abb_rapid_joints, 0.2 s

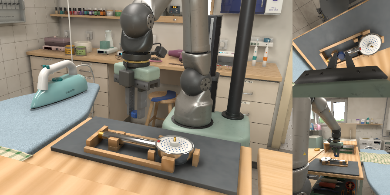R joints 39 5 28 116 -3 60 -170, 427 -89 985, 0 0 -100, 34 94 0, 25. Torso joints 428. Camera 1005 137 1240, -89 -31 -33, -33 94 2
MoveAbsJ [39.2,4.7,27.5,115.6,-2.6,60.2,-170.4], vmax, fine, tool0;
g_MoveTo 24.8;
Set_torso [427.8];

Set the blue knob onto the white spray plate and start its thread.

MoveAbsJ [47.7,5.7,39.6,115.4,-4.3,60.2,-172.2], vmax, fine, tool0;
g_MoveTo 14.9;
